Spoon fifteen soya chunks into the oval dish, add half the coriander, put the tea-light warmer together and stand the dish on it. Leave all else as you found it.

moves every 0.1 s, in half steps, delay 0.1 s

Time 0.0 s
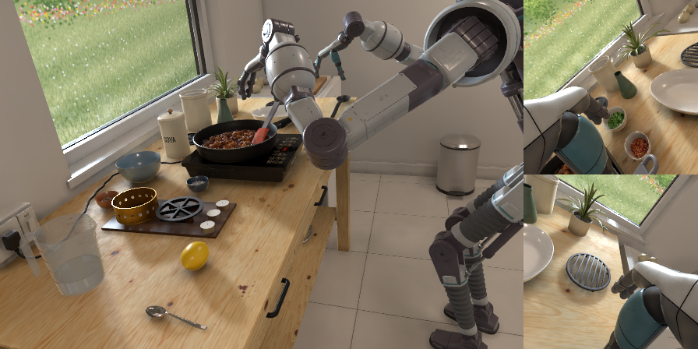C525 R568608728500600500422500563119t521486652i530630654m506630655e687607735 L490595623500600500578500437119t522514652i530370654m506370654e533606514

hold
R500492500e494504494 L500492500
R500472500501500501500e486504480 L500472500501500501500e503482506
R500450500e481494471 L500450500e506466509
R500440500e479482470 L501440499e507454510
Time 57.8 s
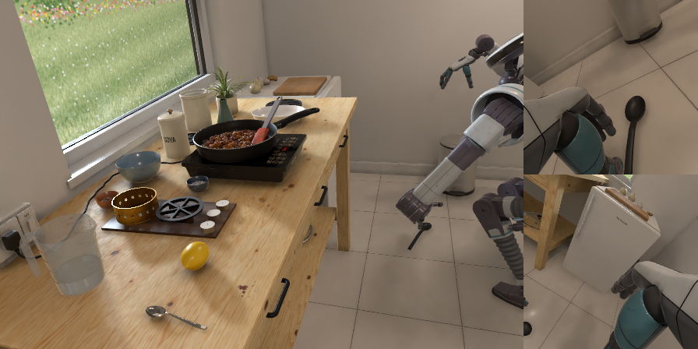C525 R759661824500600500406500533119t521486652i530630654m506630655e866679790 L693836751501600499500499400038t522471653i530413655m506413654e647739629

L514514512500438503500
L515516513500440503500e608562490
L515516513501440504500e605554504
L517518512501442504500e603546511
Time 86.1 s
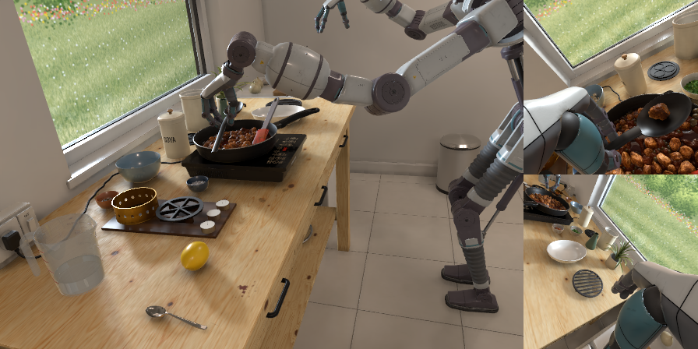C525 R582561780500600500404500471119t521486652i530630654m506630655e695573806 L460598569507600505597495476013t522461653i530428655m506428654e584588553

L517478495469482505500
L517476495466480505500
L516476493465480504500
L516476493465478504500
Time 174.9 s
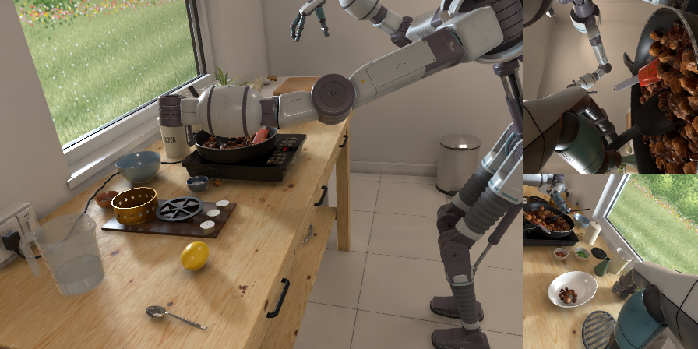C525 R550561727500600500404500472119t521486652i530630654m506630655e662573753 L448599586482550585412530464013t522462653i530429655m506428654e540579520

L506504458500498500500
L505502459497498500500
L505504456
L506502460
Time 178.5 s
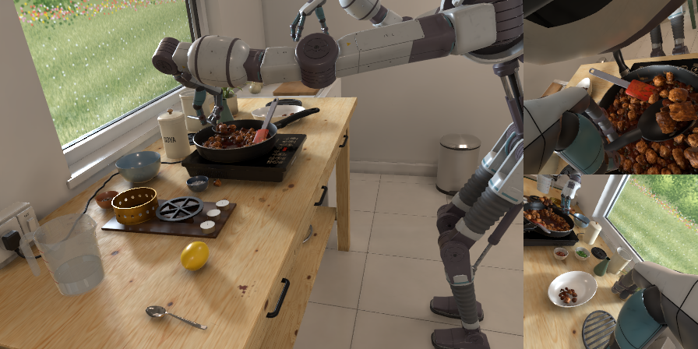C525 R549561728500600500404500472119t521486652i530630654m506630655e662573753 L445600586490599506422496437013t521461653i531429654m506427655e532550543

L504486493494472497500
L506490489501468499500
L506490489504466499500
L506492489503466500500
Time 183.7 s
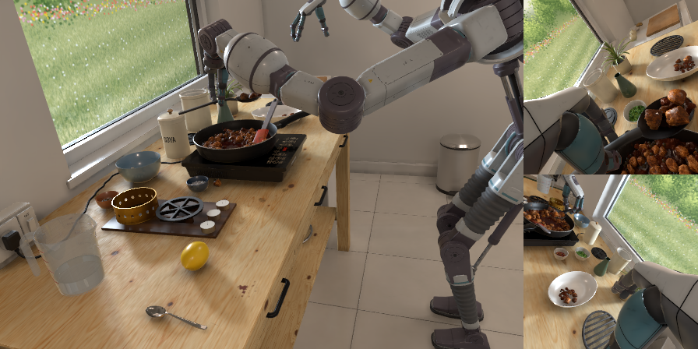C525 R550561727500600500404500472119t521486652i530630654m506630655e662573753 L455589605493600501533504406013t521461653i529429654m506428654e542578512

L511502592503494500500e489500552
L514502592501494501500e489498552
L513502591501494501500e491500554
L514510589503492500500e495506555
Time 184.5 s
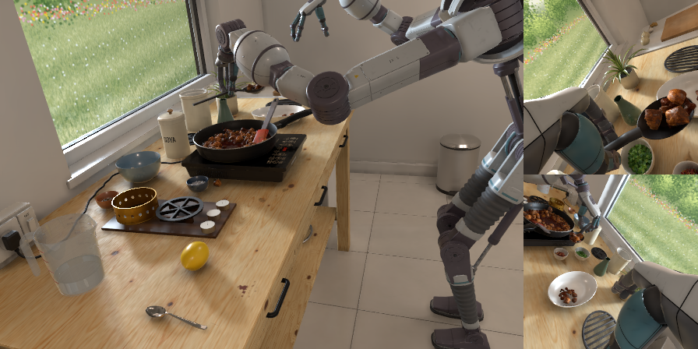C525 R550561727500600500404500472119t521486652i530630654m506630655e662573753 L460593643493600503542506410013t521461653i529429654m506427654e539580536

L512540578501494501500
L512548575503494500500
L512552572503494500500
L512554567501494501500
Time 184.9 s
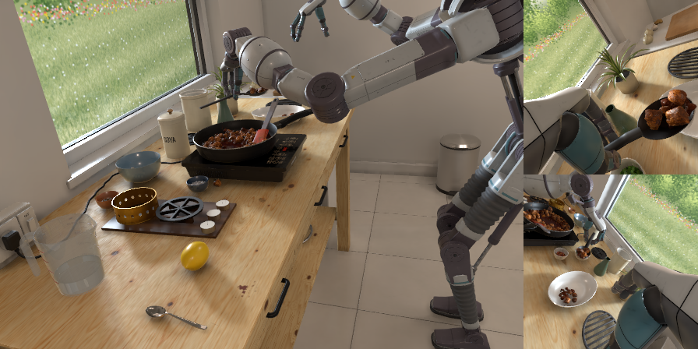C525 R550561727500600500404500472119t521486652i530630654m506630655e662573753 L463602659493600504546507412013t521461653i529429654m506427654e541584547

L510548560501496501500
L508538548
L505528537501498501500
L501516518
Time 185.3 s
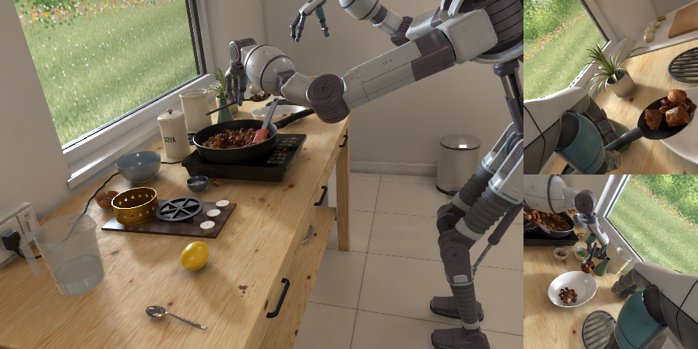C525 R550561728500600500404500472119t521486652i530630654m506630655e662573753 L465611671492600504549507413013t521461653i529429654m506427654e543586556

hold
hold
L501498499
hold
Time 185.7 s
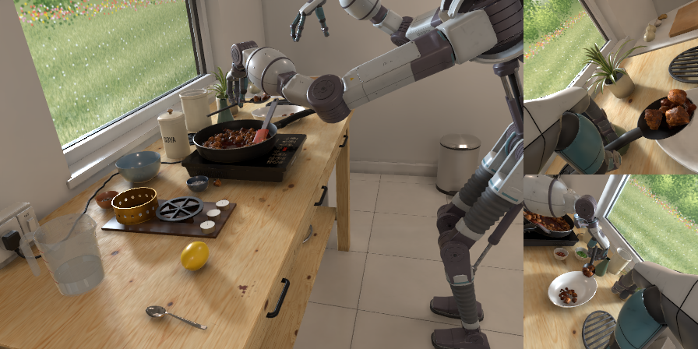C525 R550561727500600500404500472119t521486652i530630654m506630655e662573753 L465613672492600505549508413013t521461653i529429654m506427654e543587556

hold
hold
hold
hold
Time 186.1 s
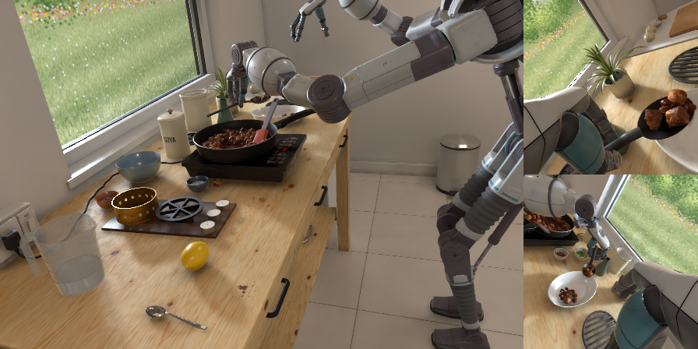C525 R550561727500600500404500472119t521486652i530630654m506630655e662573753 L465612673492600505549508413013t521461653i529429654m506428654e543587556

hold
hold
hold
hold
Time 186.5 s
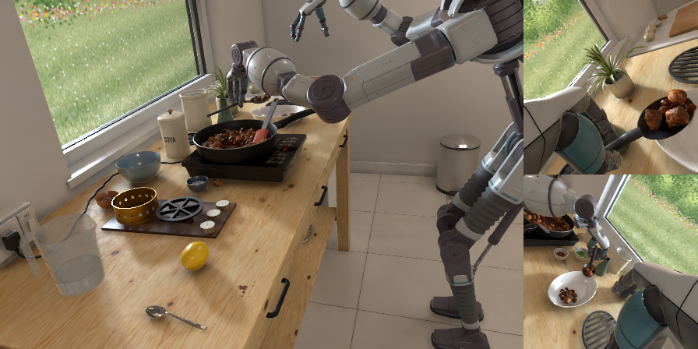C525 R550561727500600500404500472119t521486652i530630654m506630655e662573753 L465612673492600505549508413013t521461653i529429654m506427654e543587556

hold
hold
hold
hold
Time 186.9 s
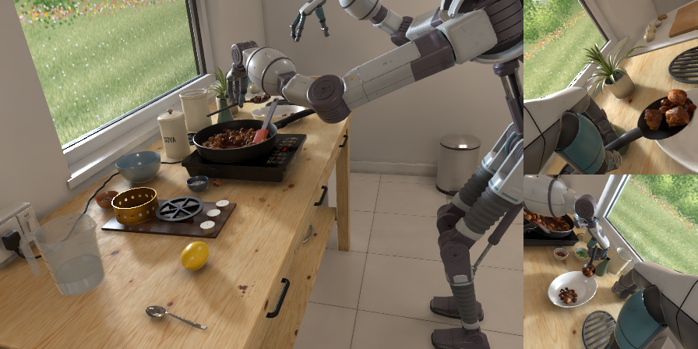C525 R550561727500600500404500472119t521486652i530630654m506630655e662573753 L465612673492600505549508413013t521461653i529429654m506427654e543587556

hold
hold
hold
hold
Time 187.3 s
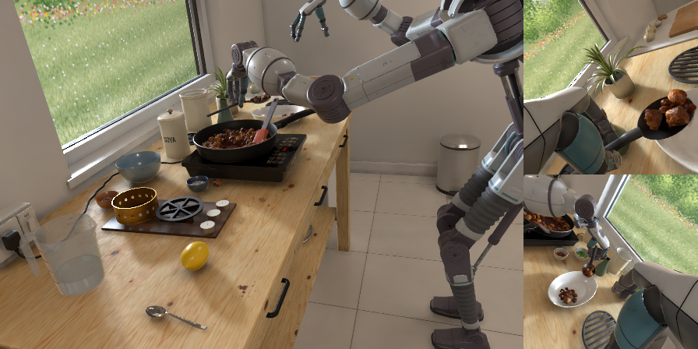C525 R550561727500600500404500472119t521486652i530630654m506630655e662573753 L465612673492600505549508413013t521461653i529429654m506428654e543587556

hold
hold
L507494504494498511500e497494491
L515490507487498524500
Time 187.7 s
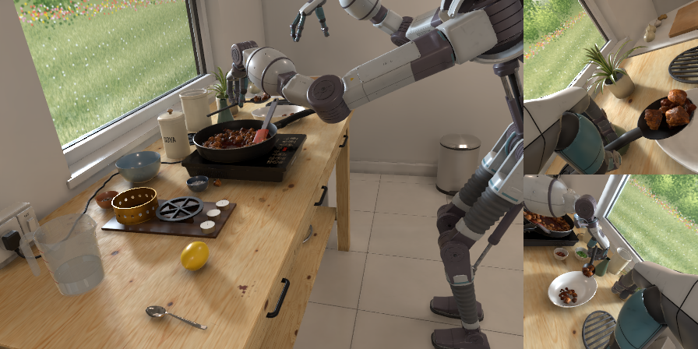C525 R550561727500600500404500472119t521486652i530630654m506630655e662573753 L465612673491600504549508413013t521461653i529429654m506427654e543586555

L522484512480498534500
L525484512475498538500
L525482512473498541500
L525484512474500542500
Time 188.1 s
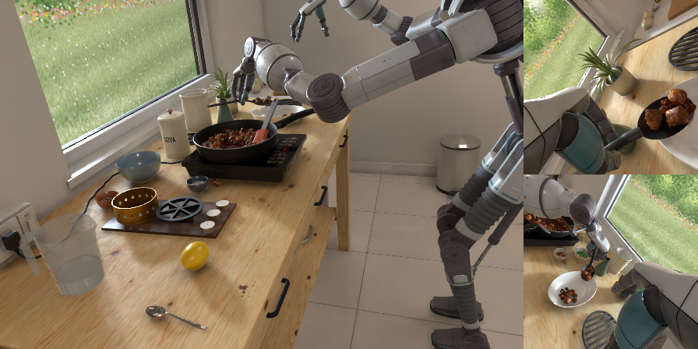C525 R550561727500600500404500472119t521486652i530630654m506630655e662573753 L468609674467594489549507413013t521461653i529429654m506428654e542585555

L525486512474500542500
L525488512473498541500
L527486513475498541500
L531488517474498542500
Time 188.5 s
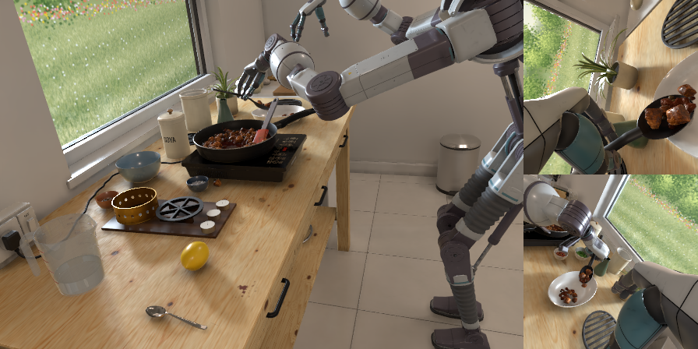C525 R549561727500600500404500472119t521486652i530630654m506630655e662573753 L472606676441576473548505412013t521461653i529429654m506427654e542584558

L541492522474498545500e501492530
L553494526472498549500
L562494529472500552500
L565494532471500553500
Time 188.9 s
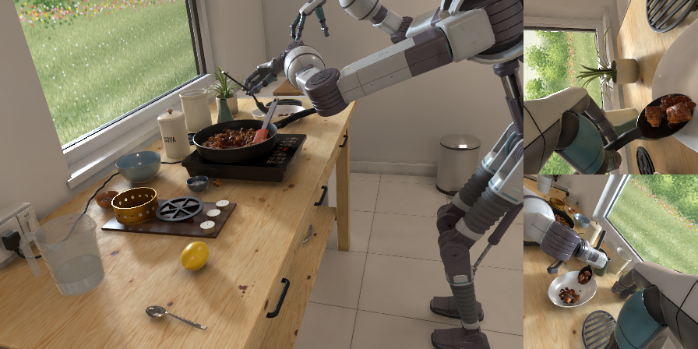C525 R550561727500600500404500472119t521486652i530630654m506630655e662573753 L480603680421546461547505412013t521461653i529429654m506427654e543583565

L563496533472500555500
L563498533472500555500e515494555
L562498532474500553500e515492555
L560496531474498553500t502484496i500513496e516492554
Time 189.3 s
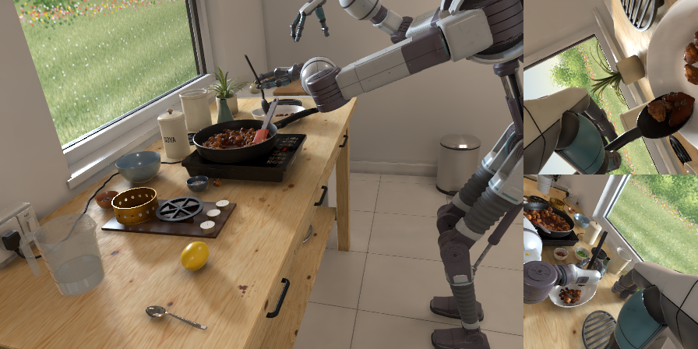C525 R550561727500600500404500472119t521486652i530630654m506630655e662573753 L493600686410504456544506411013t521461653i529429654m506427654e546582575

L558500528474498551500e518496553
L552498525475500546500
L541498519481500538500
L528496512487498527500
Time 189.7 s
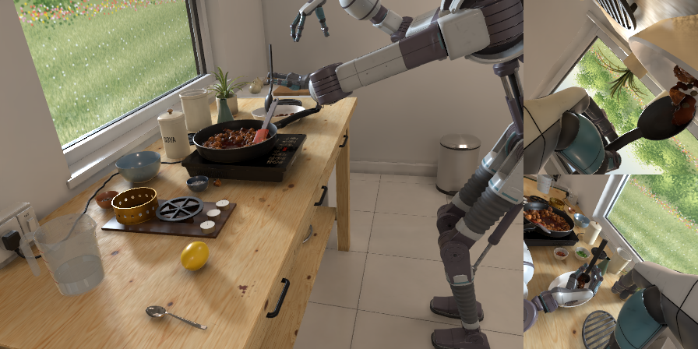C525 R550561728500600500404500472119t521486652i530630654m506630655e662573753 L505597692416466459542506409013t521462653i530429655m506427655e549582585

L515474507491498514500
L504460501
L500488500500500500500e497490500
L499530499e507510504
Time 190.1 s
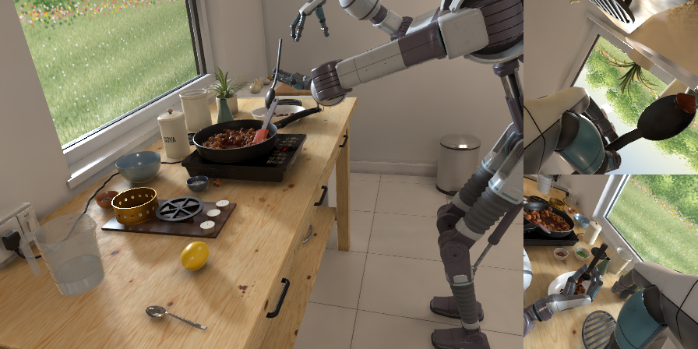C525 R550561727500600500404500472119t521486652i530630654m506630655e662573753 L508592693420456460542505410013t521462653i530429655m506427655e549579586

L500536500
L499514501
hold
L499500499501500499500
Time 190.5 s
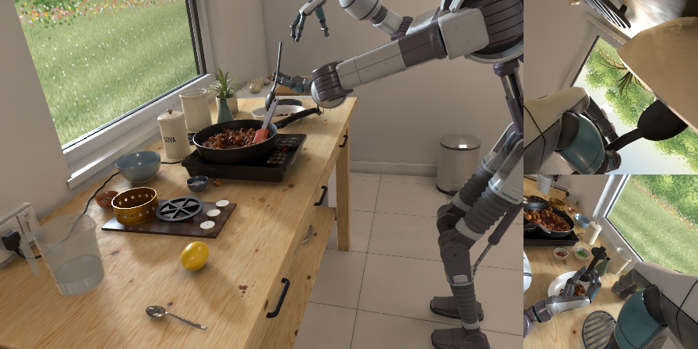C525 R549561728500600500404500472119t521486652i530630654m506630655e662573753 L508597693420456460542505410013t521462653i530429655m506427655e550581587

L486496491507500487500
L468494484513500470500
L451490475522500454500
L440490469528500445500e478498446
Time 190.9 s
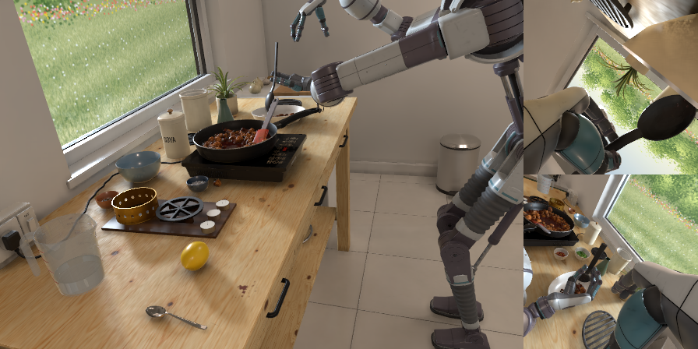C525 R550561728500600500404500472119t521486652i530630654m506630655e662573753 L503597691414471457543505410013t521462653i530429655m506427655e548582581

L430486465531500440500e475496440
L426486464532500438500t504484495m500504498e477496439
L426486464532500435500e480496439
L428486464532502435500e482494445
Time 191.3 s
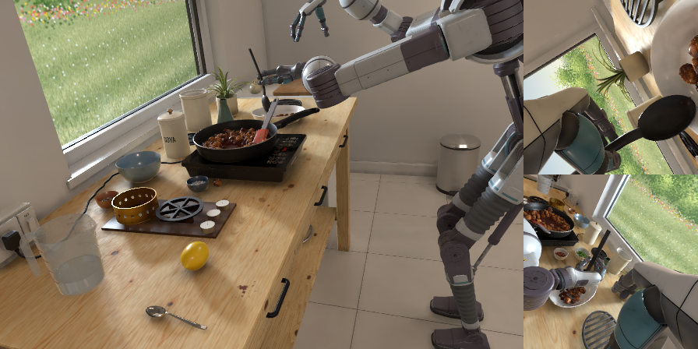C525 R550561727500600500404500472119t521486652i530630654m506630655e662573753 L489597684412519456546505411013t521462653i530429655m506427654e543581570

L438486471532500438500e488494456
L456490481532500438500e493496470
L483492500532500438500
L505492514532500435500
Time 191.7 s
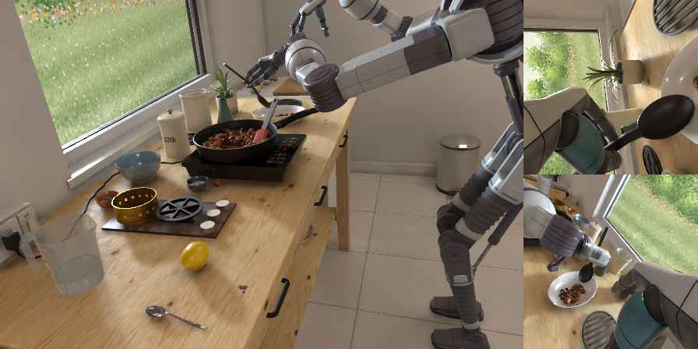C525 R549561727500600500404500472119t521486652i530630654m506630655e662573753 L478596679432565466548504412013t521462653i530429655m506428654e542580563

L528496529532500435500
L539496535532500438500
L543500536529500441500
L538500530528500445500
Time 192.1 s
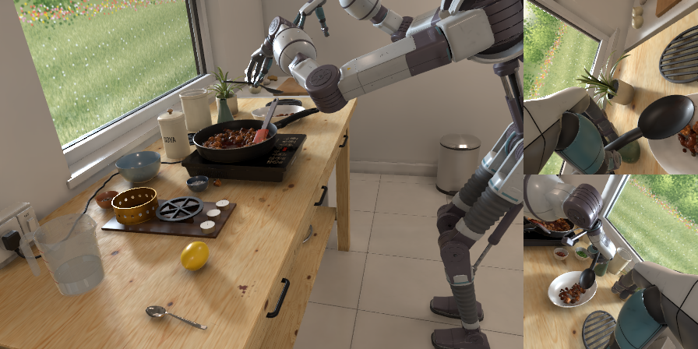C525 R550561727500600500404500472119t521486652i530630654m506630655e662573753 L486597686469594484549502413013t521462653i530429655m506428654e544583568

L531500526523500455500
L521502519516500468500
L513502510507500482500
hold
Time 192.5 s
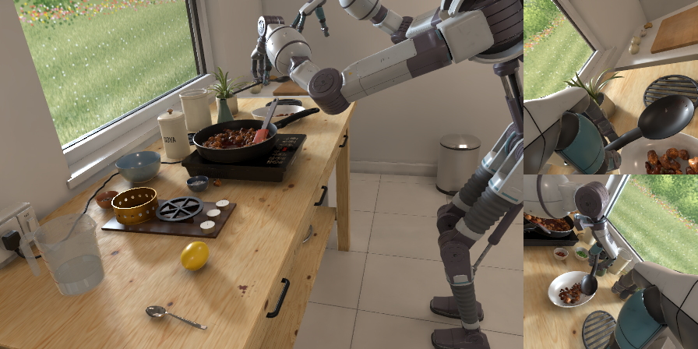C525 R549561727500600500404500472119t521486652i530630654m506630655e662573752 L493597691497600498549500413013t521462653i530429655m506428654e546585572

hold
hold
hold
hold
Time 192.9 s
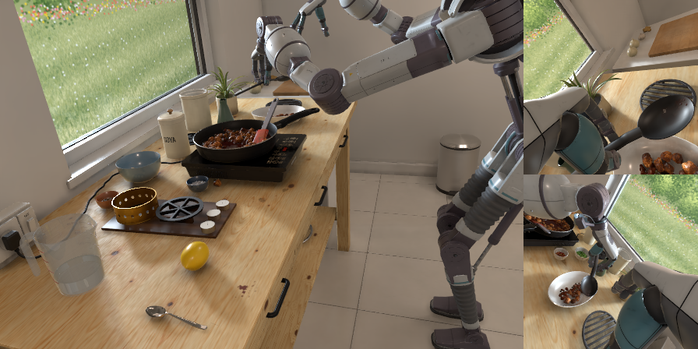C525 R550561727500600500404500472119t521486652i530630654m506630655e662573753 L493597691499600498549499413013t521462653i530429655m506428654e546585572

hold
hold
hold
hold
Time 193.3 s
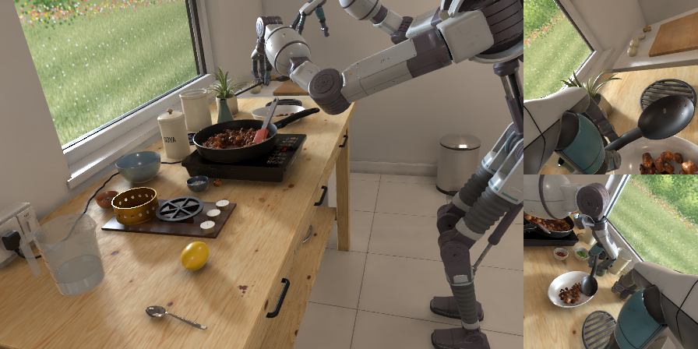C525 R550561727500600500404500472119t521486652i530630654m506630655e662573753 L493597691499600498549499413013t521462653i530429655m506428654e546585572

hold
hold
hold
hold
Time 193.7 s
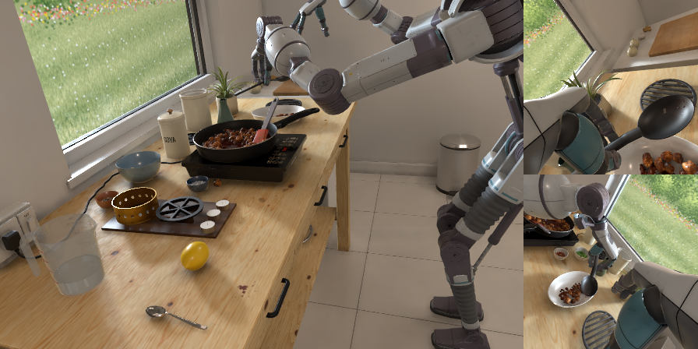C525 R550561727500600500404500472119t521486652i530630654m506630655e662573753 L493597691499600498549499413013t521462653i530429655m506428654e546585572

hold
hold
hold
hold
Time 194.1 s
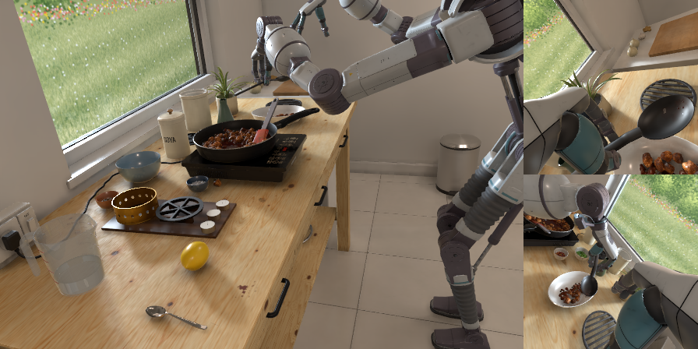C525 R550561727500600500404500472119t521486652i530630654m506630655e662573753 L493597691499600498549499413013t521462653i530429655m506428654e546585572

hold
hold
hold
hold
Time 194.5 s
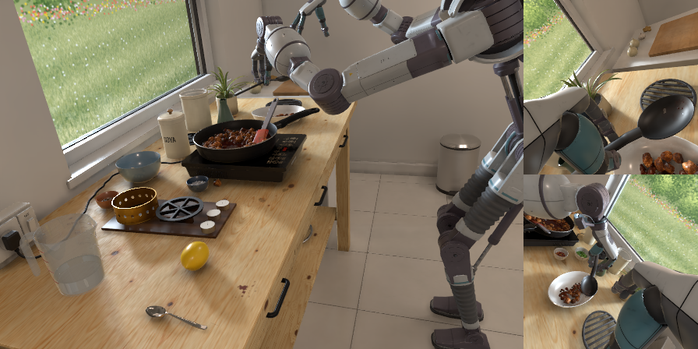C525 R550561727500600500404500472119t521486652i530630654m506630655e662573753 L493597691499600498549499413013t521462653i530429655m506428654e546585572

hold
hold
hold
hold
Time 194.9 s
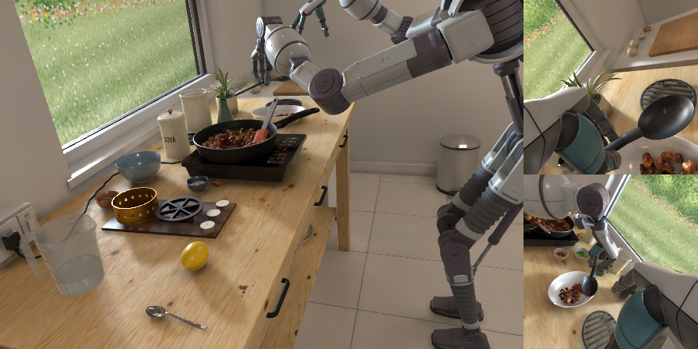C525 R550561727500600500404500472119t521486652i530630654m506630655e662573753 L493597691499600498549499413013t521462653i530429655m506428654e546585572

hold
hold
hold
hold
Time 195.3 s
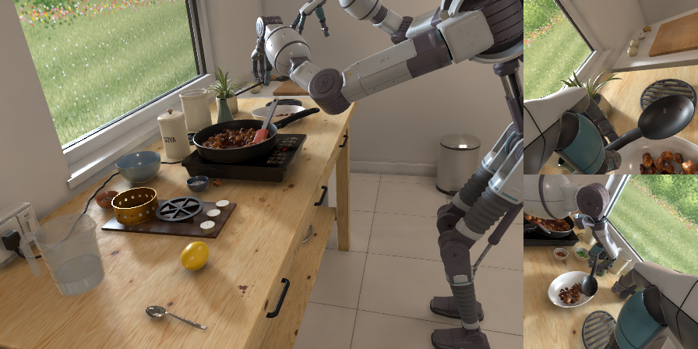C525 R550561727500600500404500472119t521486652i530630654m506630655e662573753 L493597691499600498549499413013t521462653i530429655m506428654e546585572

hold
hold
hold
hold
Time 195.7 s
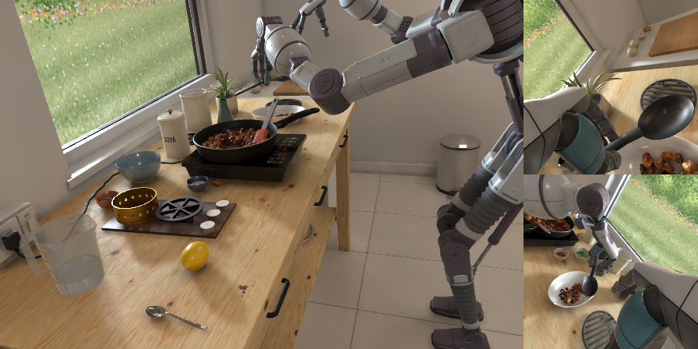C525 R550561727500600500404500472119t521486652i530630654m506630655e662573753 L493597691499600498549499413013t521462653i530429655m506428654e546585572

hold
hold
L490486481
L479470459e484488466
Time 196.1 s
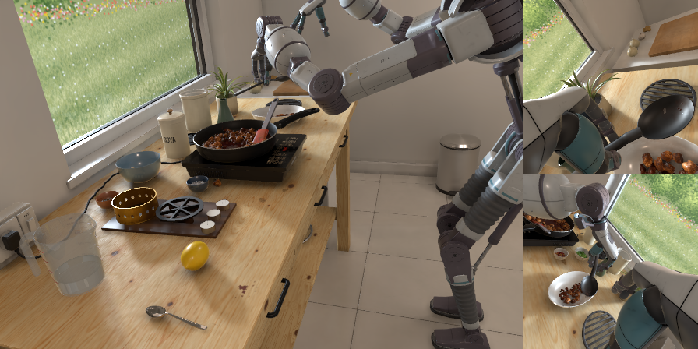C525 R550561727500600500404500472119t521486652i530630654m506630655e662573753 L493597691499600498549499413013t521462653i530429655m506428654e546585571

L467454434e478482452
L462448420501500499500e478480446
L459440415
L457442413501502501500
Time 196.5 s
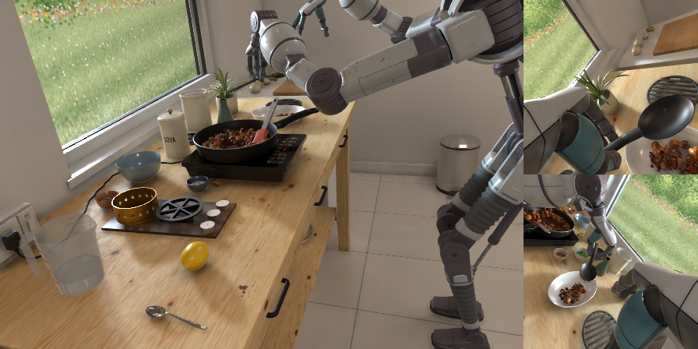C525 R549560727500600500404500472119t521486652i530630654m506630655e662573753 L486587677498600499549500413013t521462653i530429655m506428654e541581560

L460452416503506506500
L460458416503508509500
L463468416504510513500
L463476416505514517500
